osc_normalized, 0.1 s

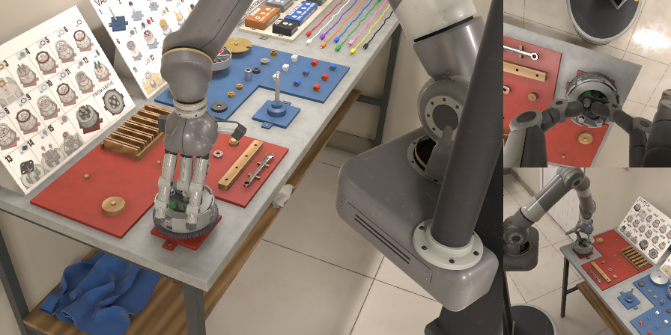R 444 261 112, 0 -1 -100, -67 74 0, 12, tips 0 -19 158, 30 125 157, 0 16 161, -30 125 157. Base. Camera -366 689 862, 65 -45 -61, -57 -82 1

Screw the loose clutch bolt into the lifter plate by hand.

[-0.005, -0.002, -0.002, 0.001, 0.010, 0.336, 0.84, 0.000, 0.000, 0.000, 0.000, 0.000, 0.000, 0.000, 0.000, 0.000, 0.000, 0.000, 0.000, 0.000, 0.000, 0.000]
